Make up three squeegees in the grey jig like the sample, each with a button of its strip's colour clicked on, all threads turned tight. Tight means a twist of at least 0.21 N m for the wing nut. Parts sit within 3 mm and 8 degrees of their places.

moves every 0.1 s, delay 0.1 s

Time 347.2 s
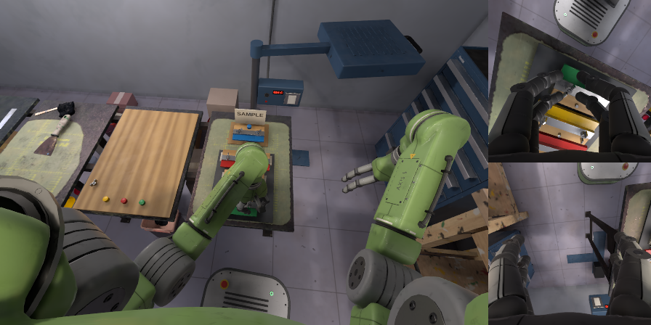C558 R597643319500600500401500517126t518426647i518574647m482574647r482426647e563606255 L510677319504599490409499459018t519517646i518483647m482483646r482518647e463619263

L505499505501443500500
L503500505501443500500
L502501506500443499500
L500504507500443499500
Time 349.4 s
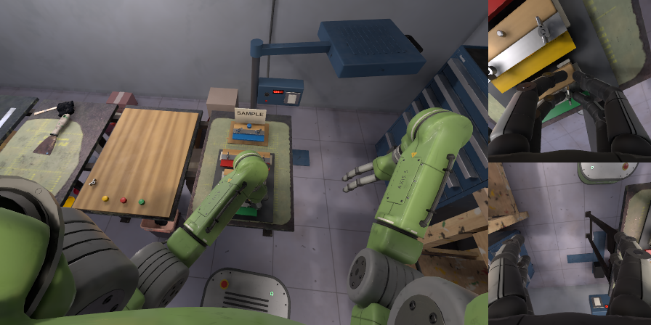C558 R597642319500600500401500517126t518426647i518574647m482574647r482426647e563605255 L511680327506599509579501439004t519510647i518490647m482487648r482513648e461615260

Lt500497499i500505498m500508497r500492497
Lt500490494i500516491m500521492r500479491
Lt500488492i500519488m500524489r500476488
L501499498500512500500t500495497i500508496m500513495r500487495
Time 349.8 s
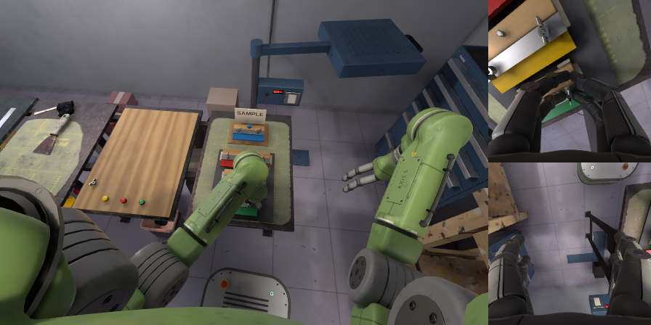C558 R597642319500600500401500517126t518426647i518574647m482574647r482426647e563605255 L511680327506599508579501439000t519506646i518494646m482488646r482512647e461615260

L502502495499534500500t500500499i500501499m500503499r500496499
L503502493500551500500i500501499
L502502492500557500500i500501499
L501502491500558500500t500499500m500503499r500497499
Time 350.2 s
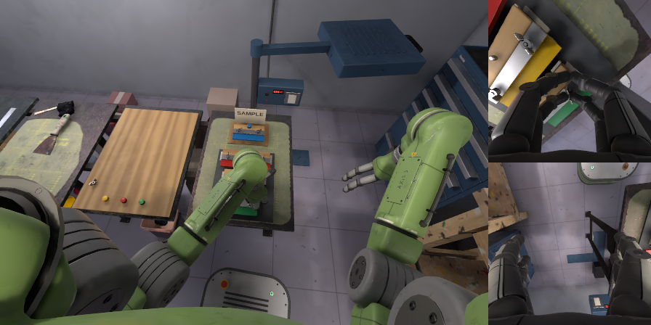C558 R597642320500600500401500517126t518426647i518574647m482574647r482426647e563605255 L512679326509599505549500413000t519507645i518494645m482491645r482508646e461616260

L499502491499558500500
L497502491499558500500
L496502491500559500500t500494497i500508496m500509496r500491496e502508503
Re500500500 L494502492500559500500t500489495i500516492m500516492r500484492e502509503
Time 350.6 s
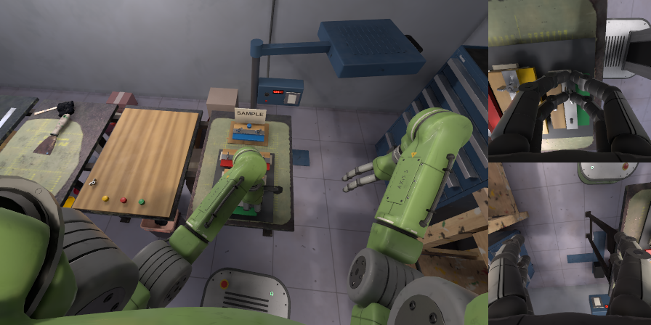C558 R597642320500600500401500517126t518426647i518574647m482574647r482426647e563605255 L512679322510599497470500405000t519507646i518493645m482491645r482508646e461618262

L493502493499559500500t500496498i500507497m500508497r500492497
L492502495499558500500t499500500i500501500m500503499r500497499
L492502496499558500500
L491503498500558500500i500501500
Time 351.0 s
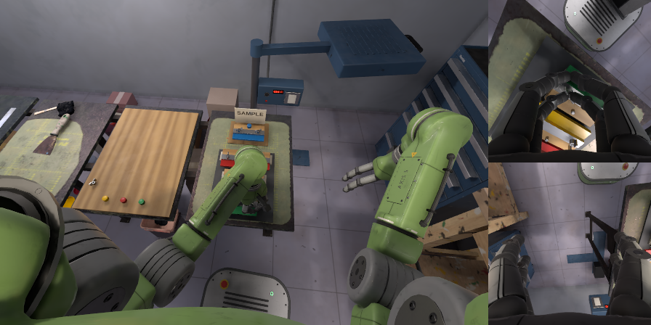C558 R597642320500600500401500517126t518426647i518574647m482574647r482426647e563605255 L510679320504599491409500458000t518507645i518494645m482491646r482509646e462620263

L491503499500559500500t500499500m500504499
L492502501499558500500
L492502502499558501500i500502499
L493503504500559501500t500489494i500515492m500518492r500481491
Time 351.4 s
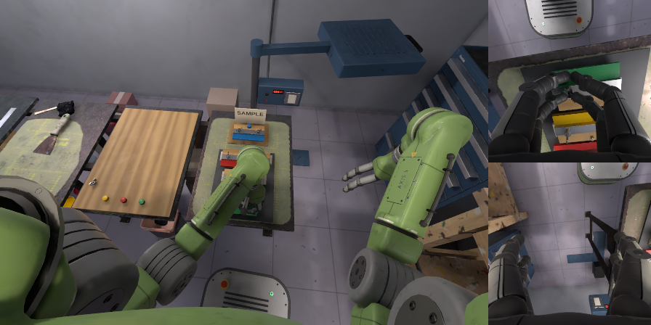C558 R597642320500600500401500517126t518426647i518574647m482574647r482426647e563605256 L507679320497600491407500537000t518508646i518494646m482490646r482511646e463623264

Re500499500 L494503505500559501500t500481489i500526484m500529484r500470483e501515500
L495502504500547501500t500485492i500522488m500526487r500472486
L497502502499525501500t500493496i500511494m500516493r500482492
Lt501500500i500501500m500507498r500492498
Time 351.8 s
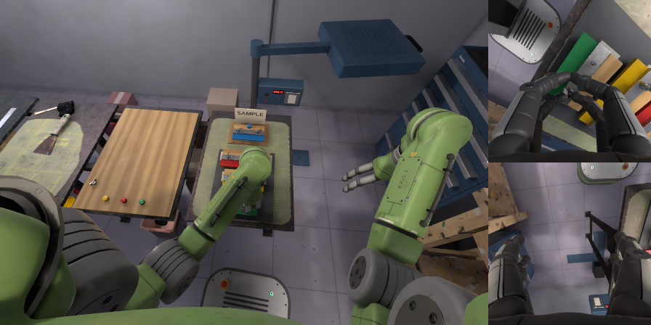C558 R597642320500600500401500517126t518426647i518574647m482574647r482426647e563605256 L505680322491600496458500591000t518506645i518496644m482490646r482511646e464627264

Lt500501500i500499500m500505499r500494498
Lt500501500i500499500
L499503500500514500500
L498503503500536500500t500495498i500507497m500511496r500487495
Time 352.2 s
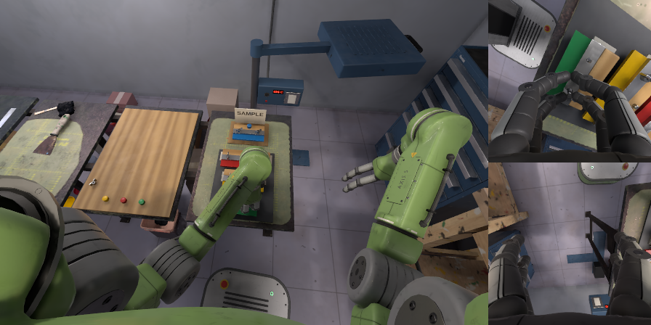C558 R597642320500600500401500517126t518426647i518574647m482574647r482426647e563605255 L504679322491599496464500593000t518508645i518494645m482489646r482511647e464628264

L498502504500541501500t500485492i500521488m500525487r500472485
L498502502500525501500t500477485i500532477m500537475r500459473
Lt500483490i500524485m500531482r500465480
Lt500491495i500514492m500523489r500475488
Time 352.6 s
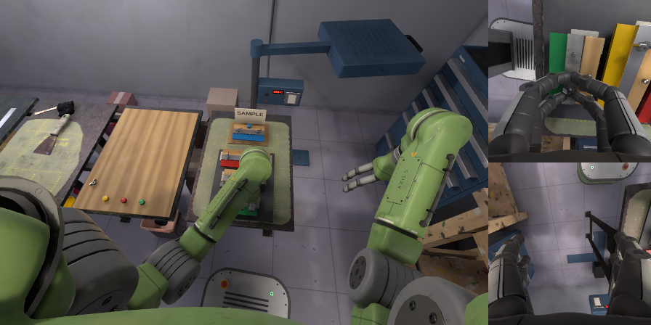C558 R597642320500600500401500517126t518426647i518574647m482574647r482426647e563605255 L504680324490600500504500600000t518506644i518496644m482489646r482513647e463630264

Lt500498499i500504498m500513495r500485494
Lt500503500i500496501m500505498r500492497
Lt500504500i500496501r500493497
L499502498500501501500t500508501i500491502m500499499r500498498
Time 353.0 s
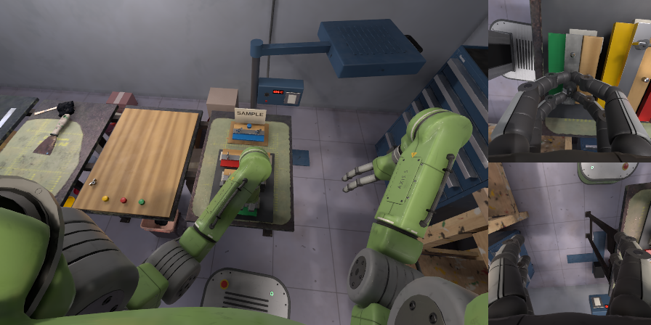C558 R597642320500600500401500517126t518426647i518574647m482574647r482426647e563605255 L504680324490600500505500600000t518508644i518493644m482489646r482513648e463630264

L499501498500499501500t500514502i500485502m500492500r500506499
L499500498500496501500t500514502i500484502m500488501r500509500
L499499497501493500500m500489501r500509500
L499499497501490500500t500503500m500494500
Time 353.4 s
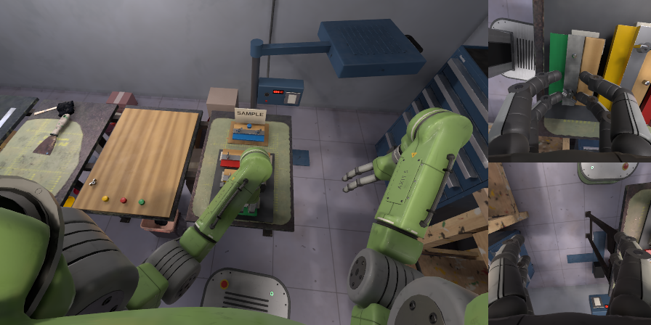C558 R597642319500600500401500517126t518426647i518574647m482574647r482426647e563605255 L504680323490599500501500600029t518523646i518478647m482480646r482520647e464630263

L500498497500486500500i500499500m500498500r500502500
L500497497500483500500
L499495497500485499500t500499500
L497489499501491495500
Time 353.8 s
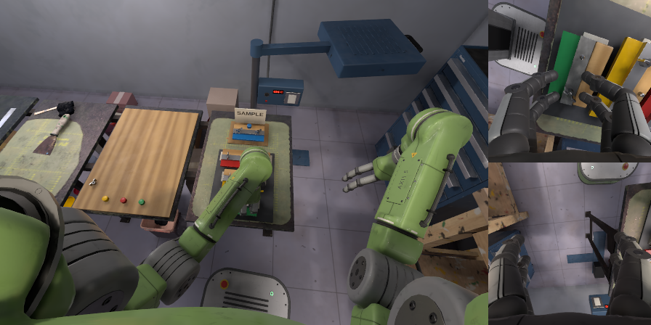C558 R597642319500600500401500517126t518426647i518574647m482574647r482426647e563605255 L504679322490599498480500598033t518524646i518476647m482476646r482523647e463628263

L490484503502496493500i500501500
L477482509502495493500
L465484515501493495500i500501500
L455490519500491498500
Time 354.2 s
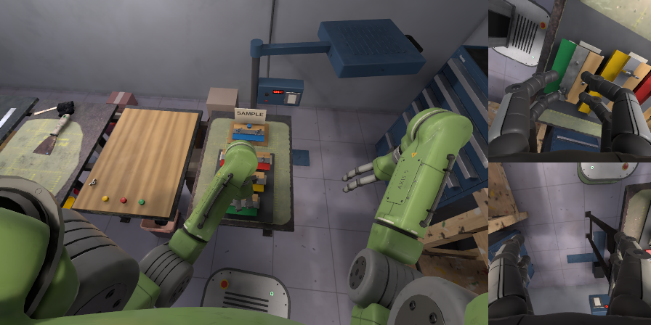C558 R597642319500600500401500517126t518426647i518574647m482574647r482426647e563605255 L498673325499600500471500596031t518523646i518476647m482476646r482523647e460627261

L450494522500490500500
L448496522500490501500
L448496521501491501500
L448497519501491501500e496503510
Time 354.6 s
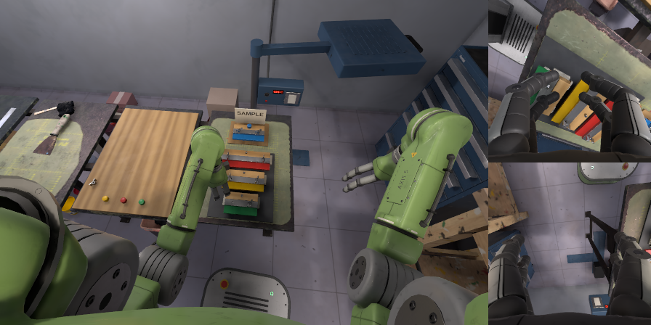C558 R597642319500600500401500517126t518426647i518574647m482574647r482426647e563605255 L478670334501600499458501591031t518523646i518477647m482476646r482523647e459626262

L447497517501490501500e496503513
L445498516500490501500e494501515
L445498515500491501500e493499516
L445498514500491501500e491499517
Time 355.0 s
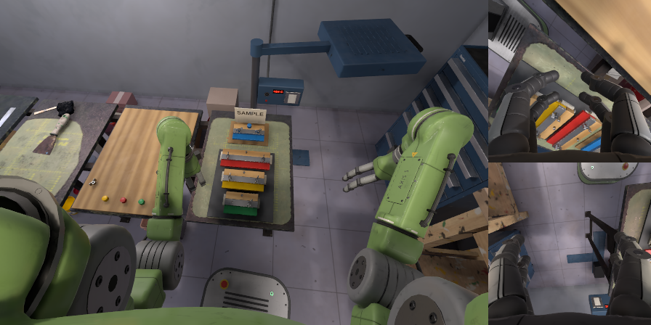C558 R597642319500600500401500517126t518426647i518574647m482574647r482426647e563605255 L456669341501600500446501584031t518524646i518477647m482476646r482523647e457626266

Re500499501 L445498512501491501500e489501518
L445498510501491501500
L444498509500491501500
L444499507500490501500
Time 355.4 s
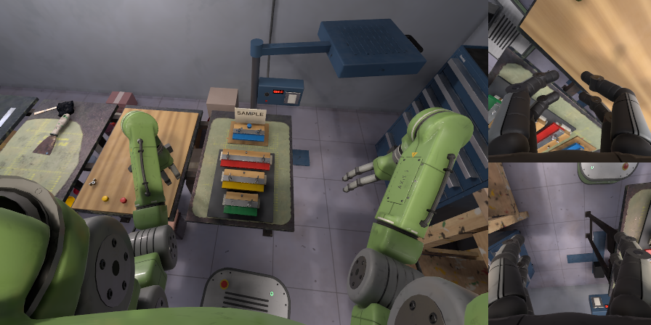C558 R597642319500600500401500517126t518426647i518574647m482574647r482426647e563605255 L433669346501600500436501576031t518523646i518477647m482476646r482523647e452626273

L444500506500490501500
L444500504500490501500
L444501502500490501500
L444502501501490502500
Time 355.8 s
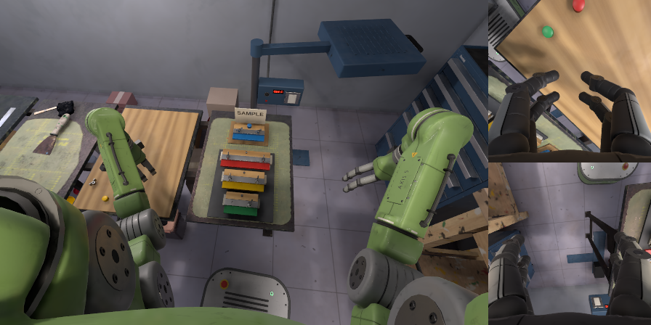C558 R597642319500600500401500517126t518426647i518574647m482574647r482426647e563605255 L410669349501600499425501566031t518523646i518477647m482476646r482523647e444624281

L444503500501491502500
L444505499500491501500
L444507498500490501500
L445508497500488501500
